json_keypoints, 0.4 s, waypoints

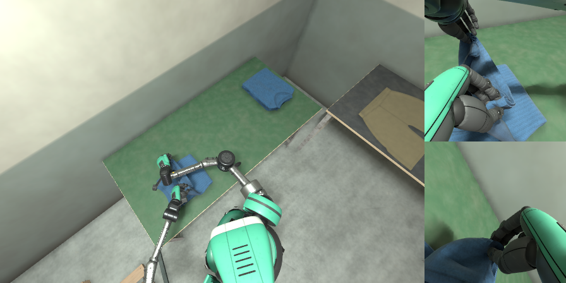R 651 -201 193, 1 -47 -88, 96 -24 14, 0, tips 14 44 123, 20 57 126, 5 56 125, -12 51 122, -28 53 109. L 455 -123 192, -29 -54 -79, -89 46 1, 0, tips 15 -43 123, 21 -57 126, 3 -55 125, -13 -51 121, -27 -53 109. Base. Camera 174 -9 1366, 24 -34 -91, -87 -50 -4
{"right": {"points": [649.1, -145.2, 299.2, 640.9, -198.8, 191.7, 660.1, -203.7, 194.5], "thumb": [14.3, 43.6, 122.5], "index": [19.9, 57.3, 125.5], "middle": [4.6, 55.7, 124.8], "ring": [-12.1, 51.0, 122.0], "little": [-27.6, 52.9, 109.2]}, "left": {"points": [489.3, -58.0, 286.2, 445.7, -118.6, 191.7, 463.5, -127.8, 191.4], "thumb": [15.2, -43.2, 122.6], "index": [21.2, -57.2, 125.5], "middle": [3.4, -55.0, 124.7], "ring": [-12.6, -50.8, 121.2], "little": [-27.2, -52.8, 109.5]}, "base": [0.0, 0.0, 0.000]}

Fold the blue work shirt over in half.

{"right": {"points": [634.5, -200.2, 339.4, 625.9, -253.4, 231.7, 645.5, -258.4, 234.5], "thumb": [17.8, 63.4, 113.5], "index": [19.6, 41.9, 119.4], "middle": [4.3, 50.1, 122.4], "ring": [-12.1, 50.9, 122.0], "little": [-27.5, 52.9, 109.2]}, "left": {"points": [477.6, -120.2, 329.8, 430.9, -172.6, 231.9, 448.7, -183.0, 231.2], "thumb": [18.0, -63.0, 113.5], "index": [19.6, -42.2, 119.5], "middle": [4.1, -48.8, 121.8], "ring": [-12.6, -50.7, 121.1], "little": [-27.2, -52.7, 109.5]}, "base": [0.3, 0.6, 0.000]}
